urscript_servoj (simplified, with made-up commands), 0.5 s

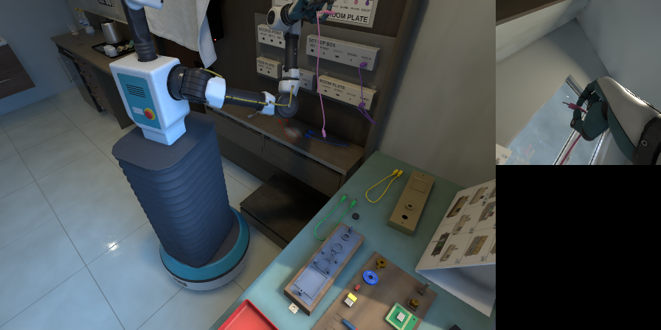R joints 51 46 106 -77 -92 12, 254 -552 1410, -50 -83 -24, 1 -28 96, 0, tips 18 35 106, 19 55 108, 7 45 62, -10 43 56, -22 42 51. Torso joints 333. Base. Camera -644 -772 1643, 62 39 -68, 47 -88 -7
servoj([0.8840, 0.8095, 1.8520, -1.3472, -1.6066, 0.2105])
rq_move(255)
set_thumb([0.018, 0.035, 0.106])
set_index([0.019, 0.055, 0.108])
set_middle([0.007, 0.045, 0.062])
set_ring([-0.010, 0.043, 0.056])
set_little([-0.022, 0.042, 0.051])
set_torso([0.333])
set_base([0.000, 0.000, 0.0000])

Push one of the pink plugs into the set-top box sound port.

rq_move(254)
set_thumb([0.018, 0.042, 0.102])
set_index([0.020, 0.048, 0.103])
set_little([-0.021, 0.042, 0.051])
set_base([0.000, 0.000, -0.0001])
